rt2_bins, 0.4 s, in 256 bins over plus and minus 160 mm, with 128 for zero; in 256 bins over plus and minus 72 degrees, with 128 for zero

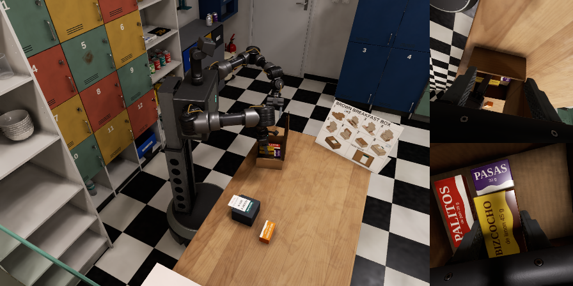R 468 17 47, 27 0 -96, 1 -100 0, 54. L 487 248 144, 0 -58 -81, 100 1 0, 70. Base. Camera 474 -1444 1305, -18 75 -64, 98 20 -3

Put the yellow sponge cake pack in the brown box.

0 134 127 112 128 127 128 96 128 128 128 128 128 128 92 128 128 128
